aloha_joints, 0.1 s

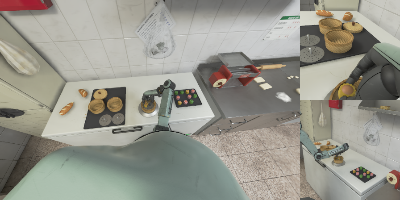R joints -13 23 85 48 -111 -43, 489 258 114, -47 6 -88, 13 99 0, 12, tips 20 34 148, 21 77 150, 8 53 82, -13 50 73. Torso joints 729. Base. Head 26 56. Camera 94 31 847, 50 25 -83, 44 -90 0
[-0.229, 0.407, 1.487, 0.839, -1.936, -0.746, 0.10, 0.020, 0.034, 0.148, 0.021, 0.077, 0.150, 0.008, 0.053, 0.082, -0.013, 0.050, 0.073, 0.729, 0.000, 0.000, 0.000, 0.454, 0.975]

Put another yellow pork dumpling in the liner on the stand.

[-0.228, 0.405, 1.476, 0.838, -1.929, -0.755, 0.00, 0.020, 0.039, 0.147, 0.021, 0.073, 0.149, 0.008, 0.053, 0.082, -0.013, 0.049, 0.073, 0.729, 0.000, 0.000, 0.000, 0.454, 0.975]
